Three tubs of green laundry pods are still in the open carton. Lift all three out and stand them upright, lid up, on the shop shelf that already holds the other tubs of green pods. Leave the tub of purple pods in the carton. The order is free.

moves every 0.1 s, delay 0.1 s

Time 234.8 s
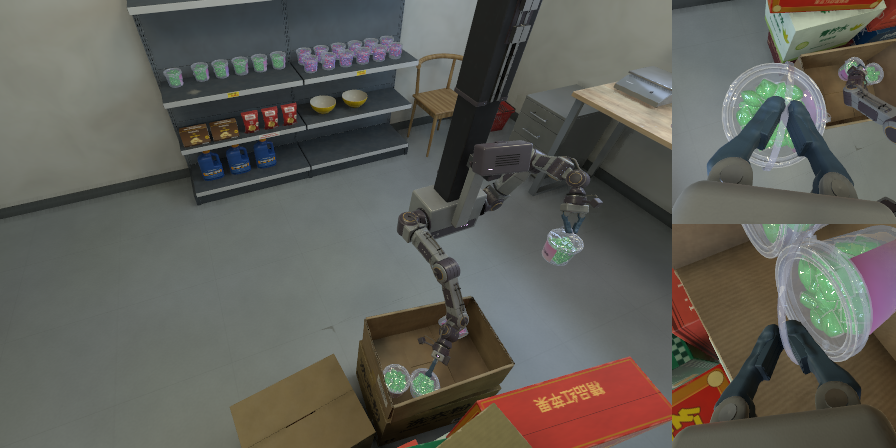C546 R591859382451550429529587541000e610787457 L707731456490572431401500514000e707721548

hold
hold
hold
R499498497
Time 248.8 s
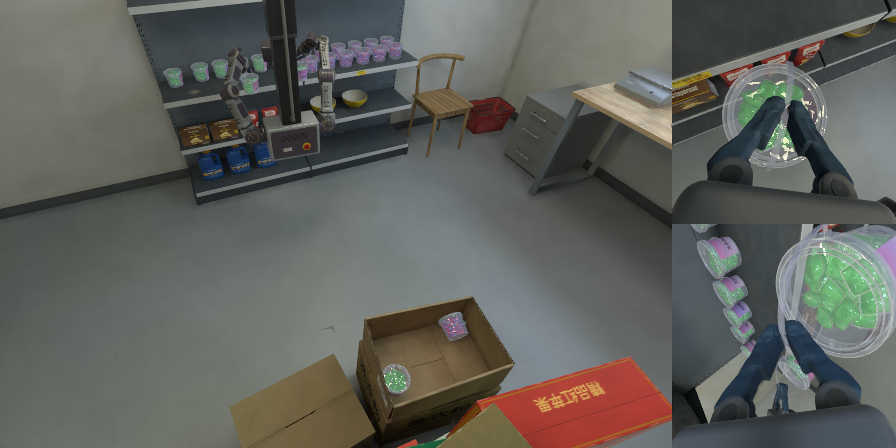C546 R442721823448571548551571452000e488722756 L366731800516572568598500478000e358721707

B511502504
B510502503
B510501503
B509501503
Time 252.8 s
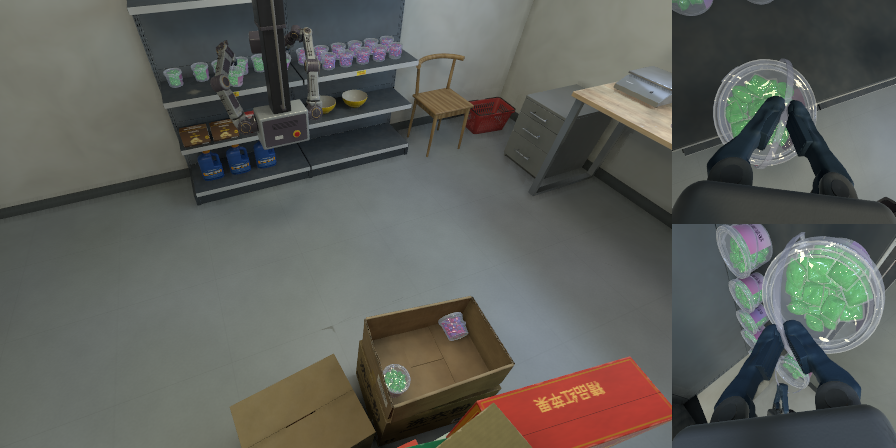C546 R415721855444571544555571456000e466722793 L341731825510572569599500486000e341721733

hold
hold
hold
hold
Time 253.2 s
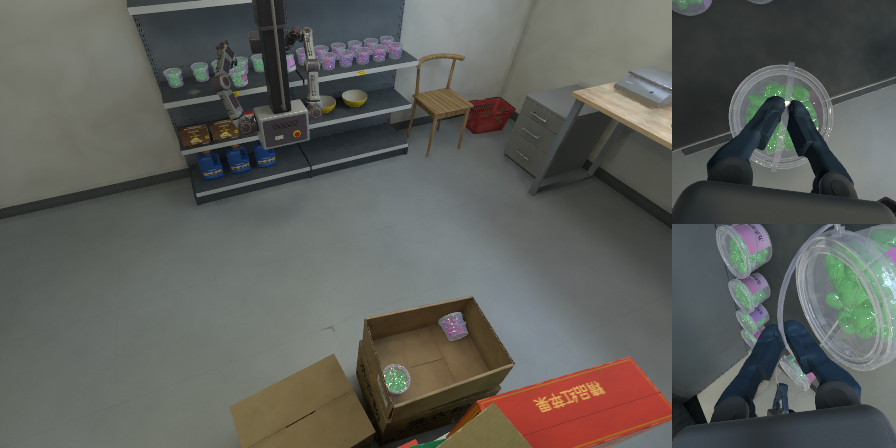C546 R415721855444571544555571456000e466722793 L341731825510572569599500486000e341721733

hold
hold
hold
hold
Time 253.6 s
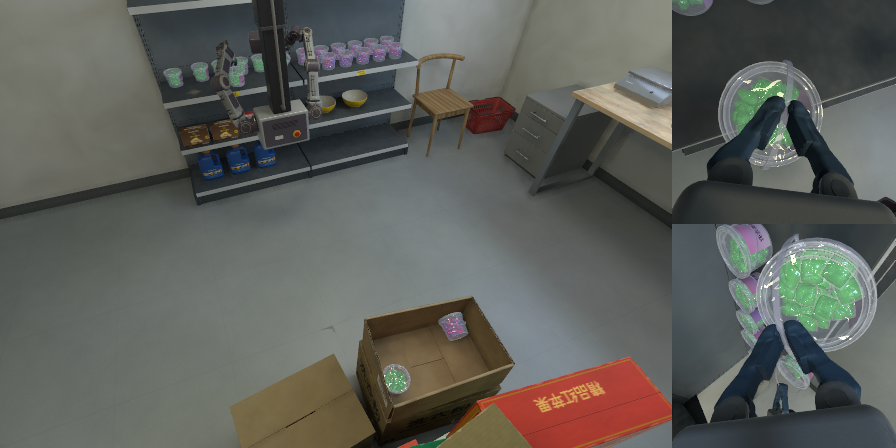C546 R415721855444571544555571456000e466722793 L341731825510572569599500486000e341721733

hold
hold
hold
hold
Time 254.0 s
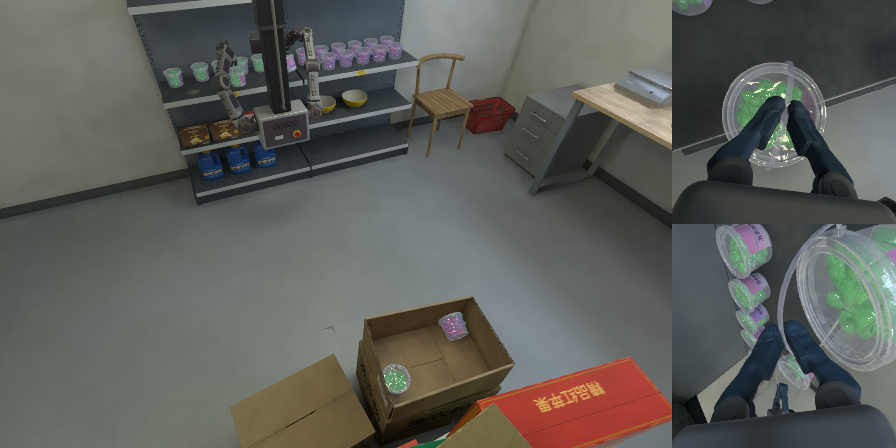C546 R415721855444571544555571456000e466722793 L341731825510572569599500486000e341721733

hold
hold
hold
hold
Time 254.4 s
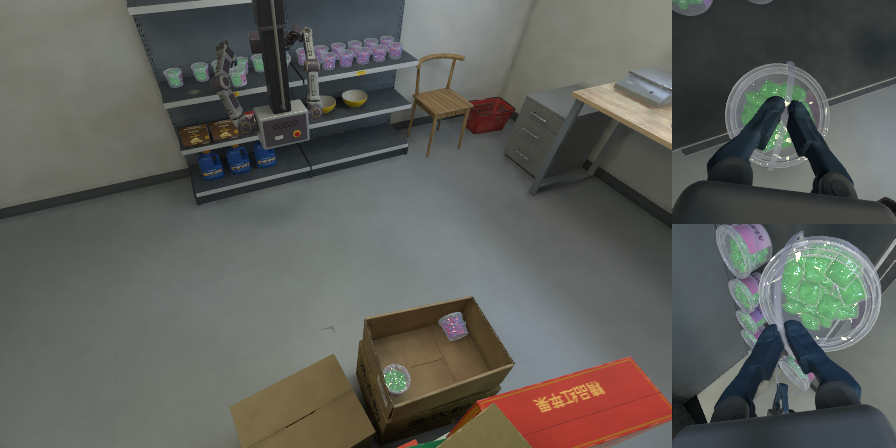C546 R415721855444571544555571456000e466722793 L341731825510572569599500486000e341721733

hold
hold
hold
hold
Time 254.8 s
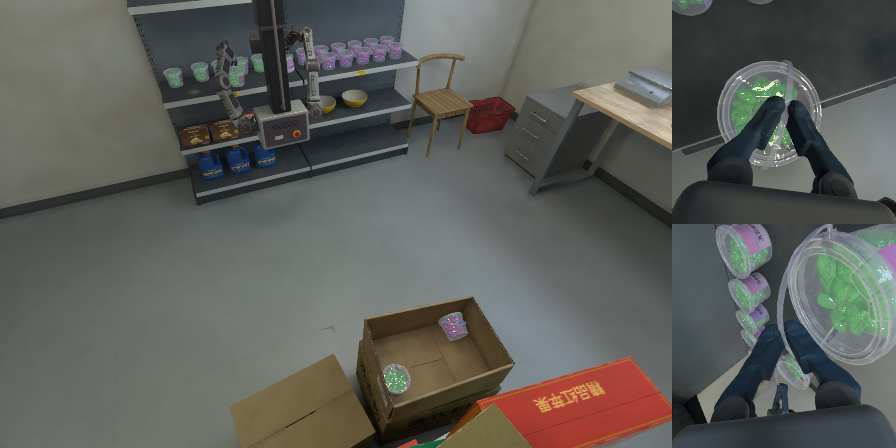C546 R415721855444571544555571456000e466722793 L341731825510572569599500486000e341721733

hold
hold
hold
R496503508 L497500508
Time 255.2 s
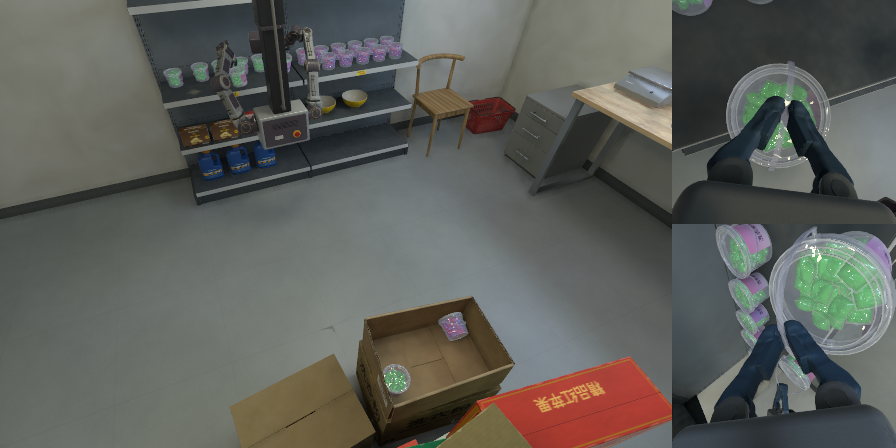C546 R415721855444571544555571456000e466722793 L341731825510572569599500486000e341721733

R492507516 L495500518
R485513528 L492501531
R480517538 L489501542
R476520545 L487502550
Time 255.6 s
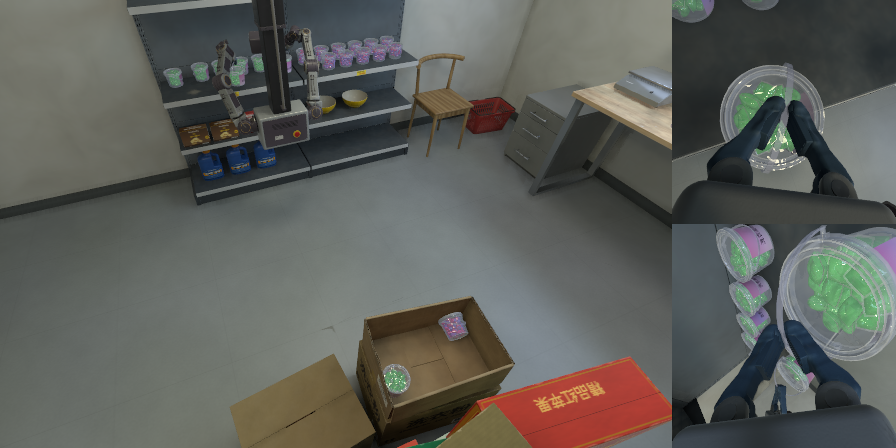C546 R411724861445571544555571456000e463725798 L339732833510572568599499486000e343722741

R475522547 L486504552
R476524546 L487507549
R478525541 L489512541
R484526529 L492516528
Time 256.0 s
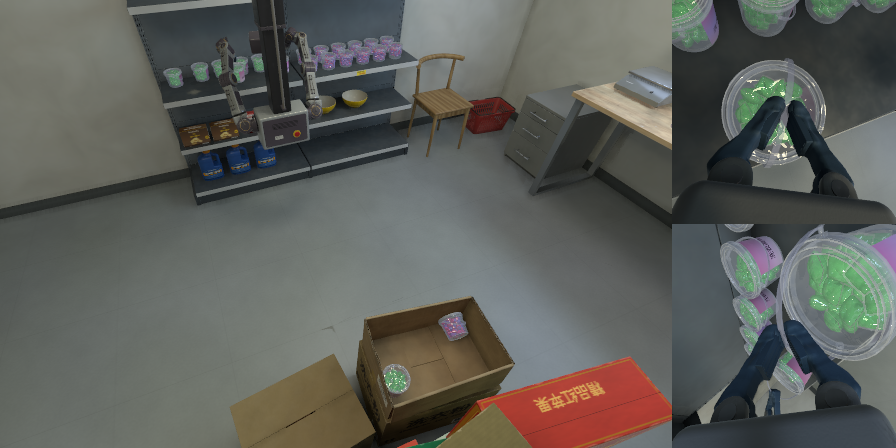C546 R405730874445571543556570456000e459732807 L335733846510572568599499486000e346726754

R490525518 L496519516
R496522508 L498518506
R499518503 L500516501
R500514500e500499499 L500512500
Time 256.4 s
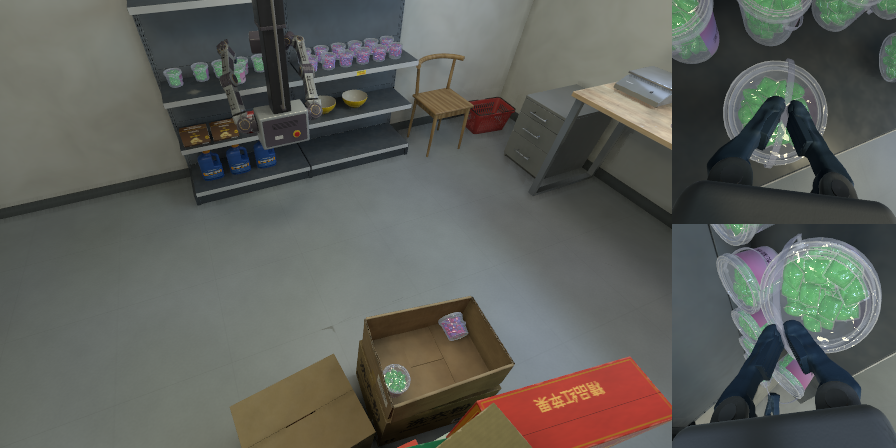C546 R401738880445571544555571456000e456737812 L334739852510572569599500486000e345730760

R501511500 L500510500
R501508500
L500503500
hold
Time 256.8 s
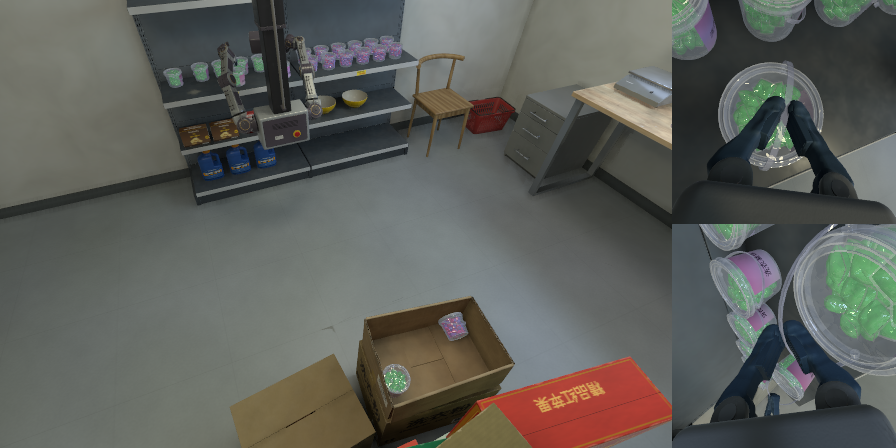C546 R402742880444570544555571456000e456737811 L334742852510572569599500486000e343729758

R500500500
hold
hold
hold
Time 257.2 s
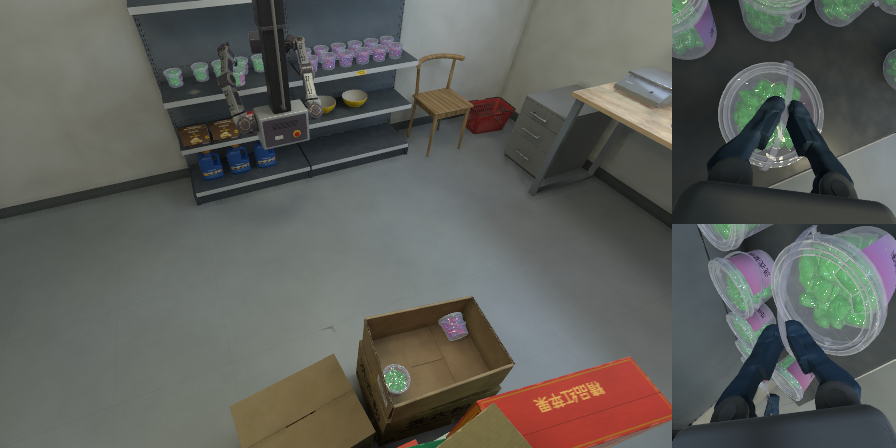C546 R402742880444570544555571456000e456737811 L334742852510572569599500486000e343729757

hold
hold
hold
Re500495495
Re501487487
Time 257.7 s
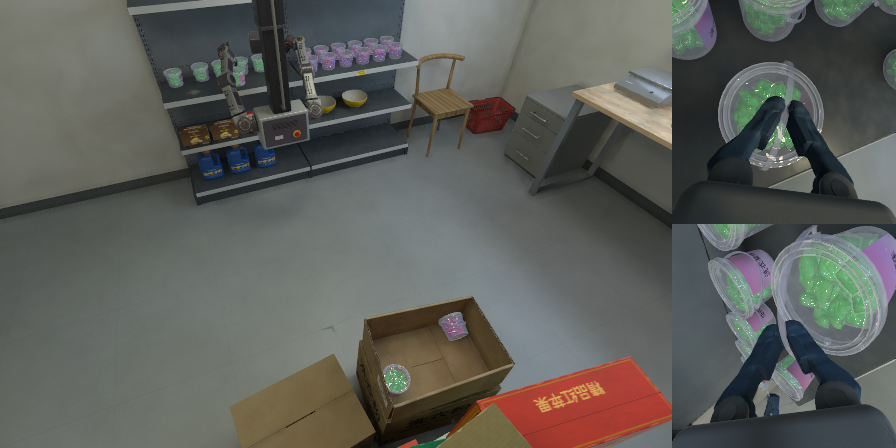C546 R402742880444570544555571456000e456737811 L334742852510572569599500486000e343729757

Re503482480
Re505480478
Re507482480
Re509485483
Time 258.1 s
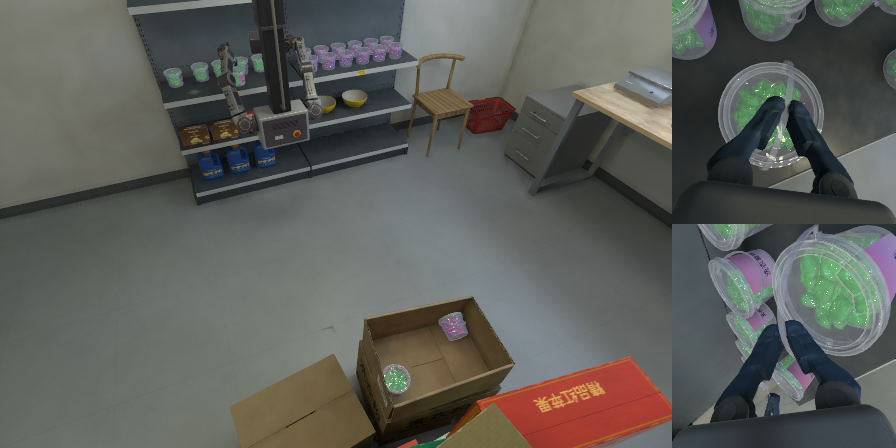C546 R402742880444570544555571456000e456732807 L334742852510572569599500486000e343729757

Re510488486
hold
Re510494493
hold
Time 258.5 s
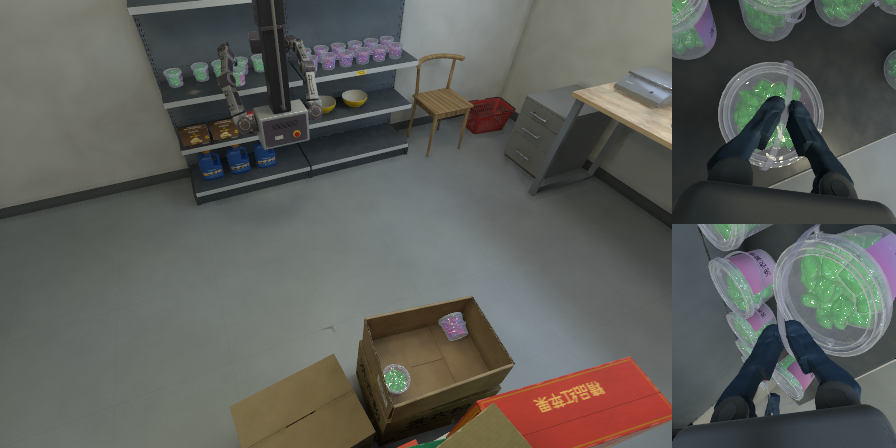C546 R402742880444570544555571456000e459729803 L334742852510572569599500486000e343729757

hold
Re506500502
R500500499500500500534 L500501500500500500538
L499501500
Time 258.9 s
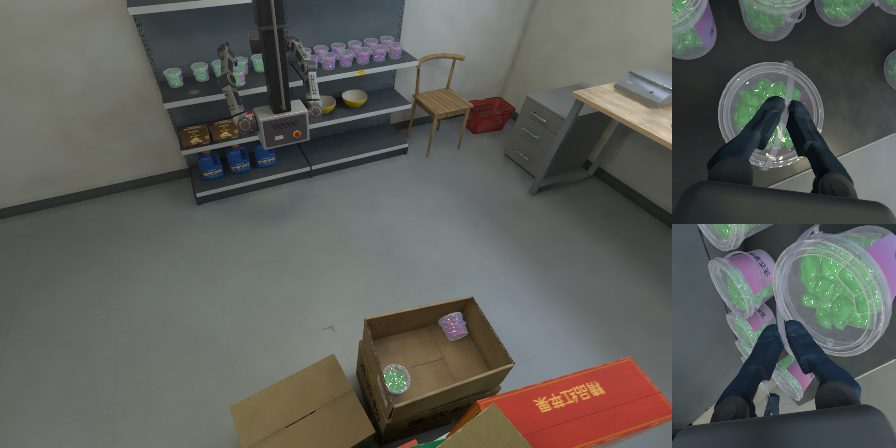C546 R402742880444570544555571456000e461728802 L334742851510572569599500486000e343730757

R501500498
hold
L500500500
hold
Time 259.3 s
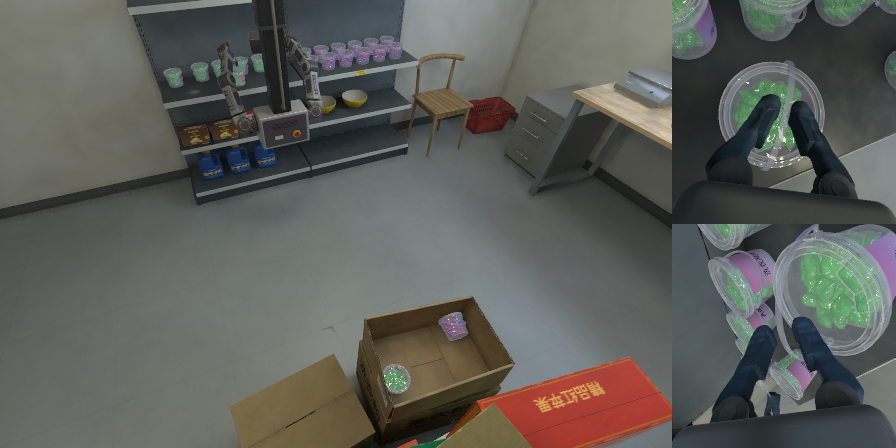C546 R402742880444570544555571456019e462728802 L334743851510572569599500486011e343729757

hold
hold
hold
hold
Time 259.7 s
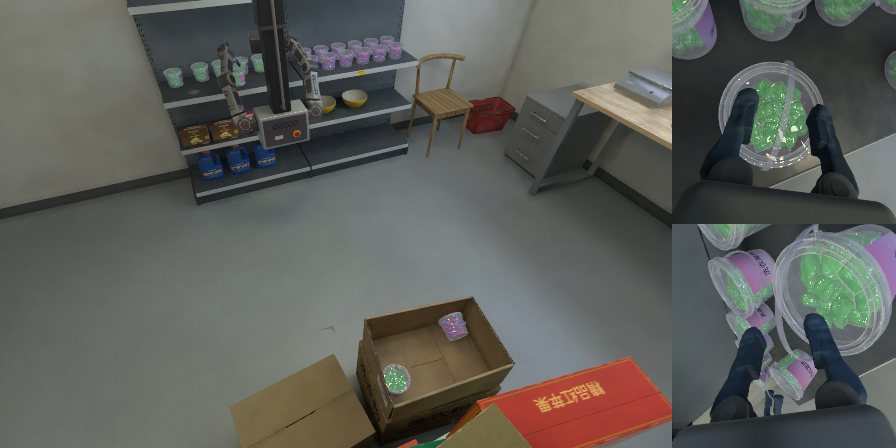C546 R402742880444570544555571456034e462728802 L334743852510572569599500486044e343729757

hold
R500499500
R502499498 L500497498
R507499495 L499493494
R514498489 L498486487
R522496483 L498478479
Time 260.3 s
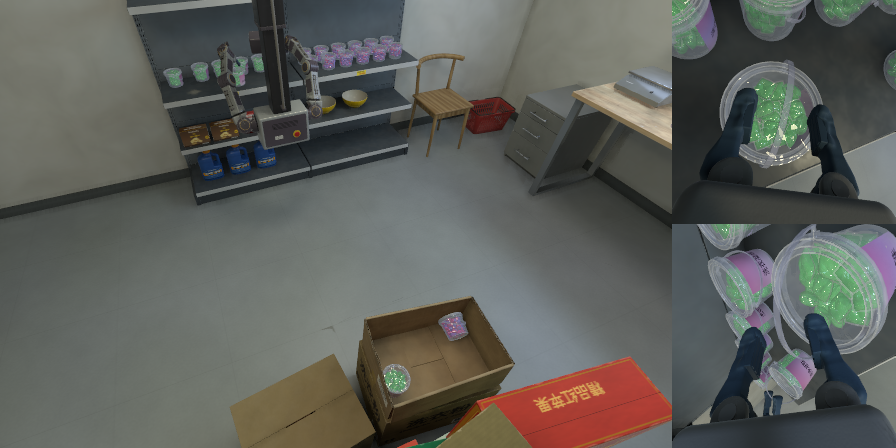C546 R403742878444570544555571456034e464727801 L334741850510572569599500486044e343729756

R529495477 L499475468
R533493473 L503476455
R534488468 L508483442
R531479462e534493475 L512490433e484487435
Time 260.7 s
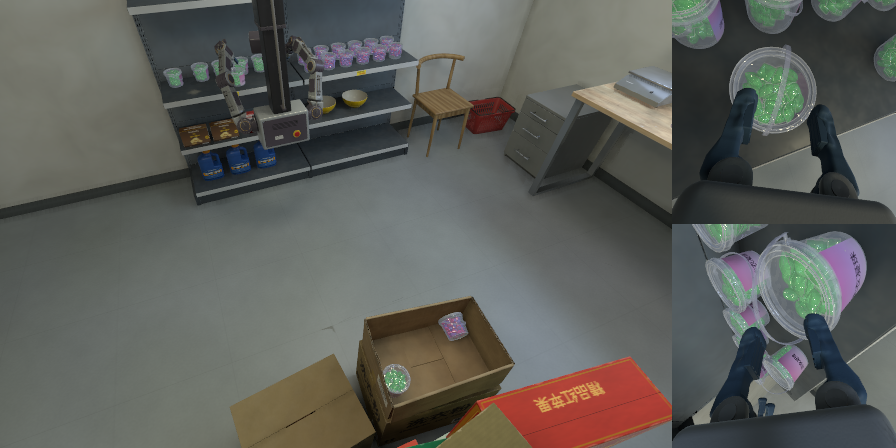C546 R413739871444570545555571456034e474723793 L334734839510571569599500486044e342724745

R529469456e528497483 L516496428e476497439
R526460450e518499490 L518499425e468507450
R524455447e502497491 L516500433e470512464
R523453445e482493489 L510500453e479510479
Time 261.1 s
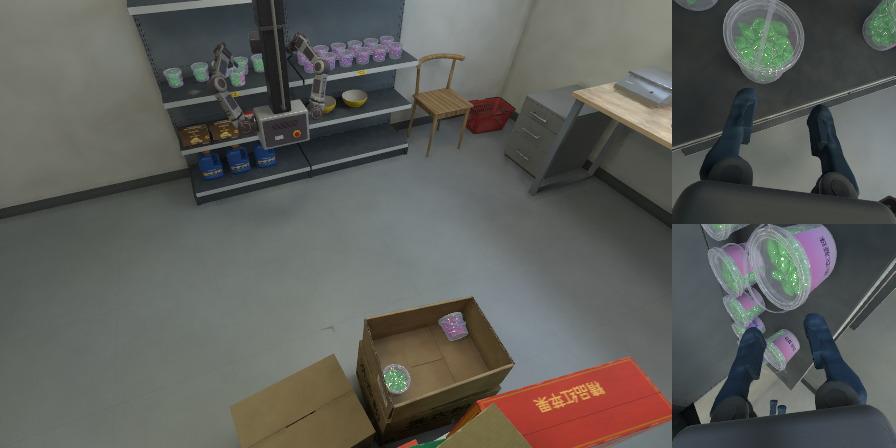C546 R420730859444569545554572457034e481722789 L338733820510571570599499486044e336723731

R518461451e469491487
R511474465e471492490 L501501490
hold
hold
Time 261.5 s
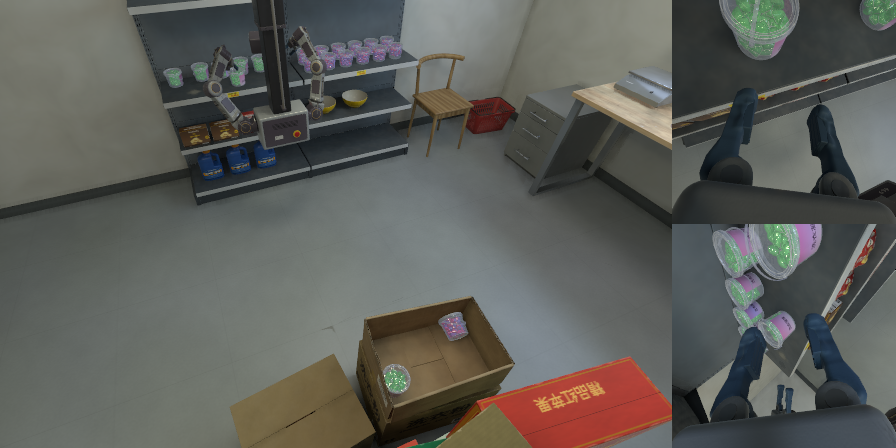C546 R426718845444570545555572456034e475720785 L340733810510571569599500486044e330726726

hold
R499501499499500500500
hold
hold
hold
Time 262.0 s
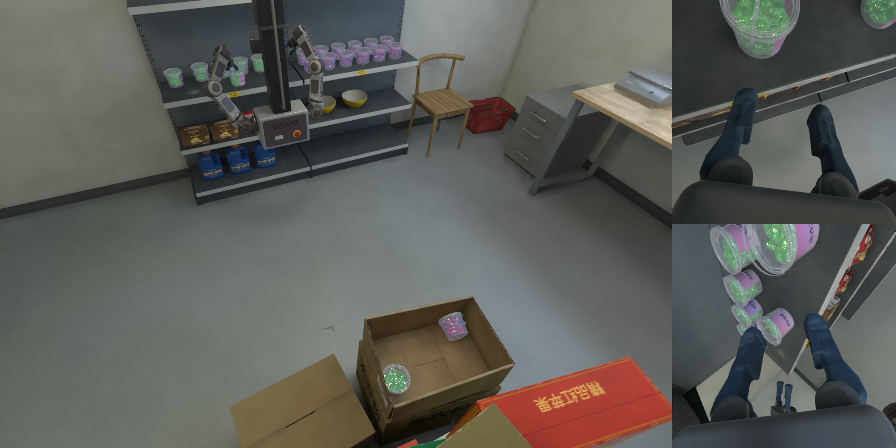C546 R426718845444570544555571456034e474720785 L340733810510572569599500486044e330726726

B496500500
B486500499
B470500499
B455500499
